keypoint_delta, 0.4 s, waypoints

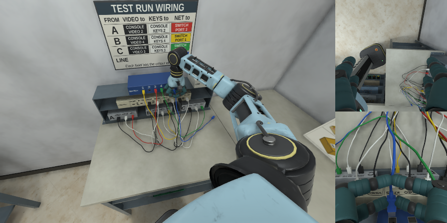R 43 426 544, -1 100 2, -99 0 -17, 0, tips 19 -5 109, 19 6 109, -19 12 108, -19 -11 107. L -494 72 99, 0 100 0, -22 0 97, 112, tips 19 66 131, 19 -66 131, -19 -66 131, -19 66 131. Base. Head -38 45. Camera 646, 0 71 71, 100 0 0

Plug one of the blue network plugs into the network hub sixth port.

R502498509496501492487499490t500512490i500483484m500485487r500515488 L500500500501500500501500500 B500500500
